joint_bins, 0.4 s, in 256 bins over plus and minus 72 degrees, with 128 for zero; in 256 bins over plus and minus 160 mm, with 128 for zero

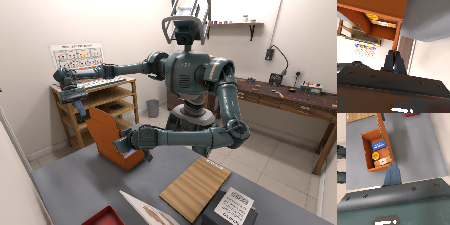R joints 80 44 -70 70 -63 83 -68, 559 -189 210, -2 66 -75, 100 4 1, 0. L joints 58 37 -60 84 -66 58 -60, 528 47 146, 5 -87 -49, 100 6 0, 6. Torso joints 426. Base. Camera 789 576 551, -65 -62 -44, -69 73 0

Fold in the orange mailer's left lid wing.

116 127 134 116 141 127 111 1 128 128 128 129 128 128 128 1 128 128 128 128
